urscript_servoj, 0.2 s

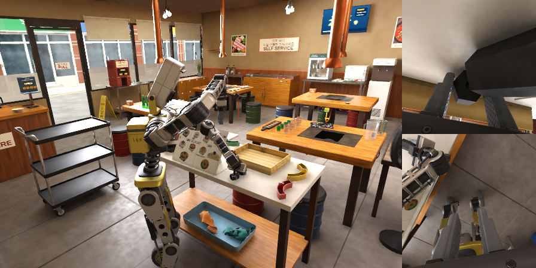R joints 128 34 -91 95 -56 107 -114, 380 -132 433, 1 0 -100, 0 -100 0, 24. L joints 75 -6 -115 56 52 -89 -50, 541 71 20, 40 58 -71, -82 57 0, 40. Torso joints 475. Base. Camera 222 -1374 798, 4 94 -33, 100 -5 -3
servoj([2.2347, 0.5984, -1.5824, 1.6618, -0.9822, 1.8649, -1.9915]) # right
rq_move(200) # right
servoj([1.3020, -0.1064, -2.0112, 0.9699, 0.9124, -1.5560, -0.8710]) # left
rq_move(163) # left
set_torso([0.475])
set_base([0.000, 0.000, 0.0000])

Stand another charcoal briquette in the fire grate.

servoj([1.3276, -0.0878, -1.9985, 1.0140, 0.9195, -1.5796, -0.8680]) # left
rq_move(186) # left
